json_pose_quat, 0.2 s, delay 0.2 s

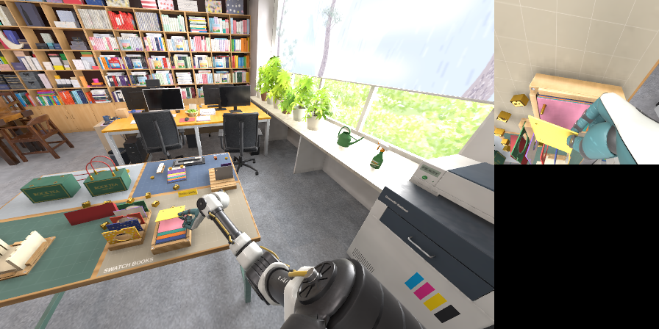R 627 -224 107, 83 55 -7, -18 15 -97, 0, tips 15 41 125, 16 54 126, 6 44 65, -10 42 58, -21 41 53. Base. Head -46 32. Camera 56 -68 712, 59 -60 -54, -72 -70 0
{"arm": {"position": [0.627, -0.224, 0.107], "rotation": [0.632, -0.602, 0.418, -0.253], "gripper": 0.000, "thumb": [0.015, 0.041, 0.125], "index": [0.016, 0.054, 0.126], "middle": [0.006, 0.044, 0.065], "ring": [-0.010, 0.042, 0.058], "little": [-0.021, 0.041, 0.053]}, "base": [0.000, 0.000, 0.000], "head": [-0.799, 0.564]}

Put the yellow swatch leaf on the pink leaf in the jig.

{"arm": {"position": [0.626, -0.225, 0.093], "rotation": [0.635, -0.599, 0.416, -0.255], "thumb": [0.016, 0.047, 0.123], "index": [0.017, 0.048, 0.123], "little": [-0.021, 0.040, 0.054]}, "head": [-0.796, 0.564]}
